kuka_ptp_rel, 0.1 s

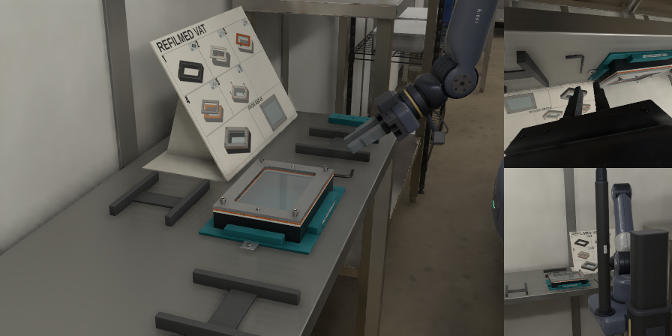R joints 13 37 134 139 47 6, 442 20 932, 75 31 -58, -41 91 -3, 22. Torso joints 533. Base. Camera 220 1150 1382, 33 -85 -40, -94 -35 -1

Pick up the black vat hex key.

PTP_REL {A1 -0.24, A2 1.74, A3 -0.44, A4 1.15, A5 1.00, A6 -1.05}
GRIP(22.9)
